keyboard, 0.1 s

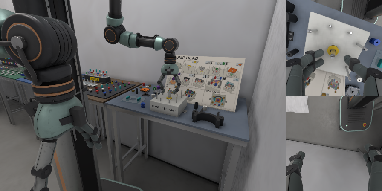R -146 237 236, 0 100 0, 30 0 95, 126, tips 0 -75 146, 12 74 147, -12 74 147. L 136 267 783, 0 100 0, -96 0 28, 43, tips 0 30 145, 12 -31 146, -12 -31 146. Base. Camera 374, -1 35 94, 100 2 0

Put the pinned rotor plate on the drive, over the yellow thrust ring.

L> a8 r10 w12 e3 z25
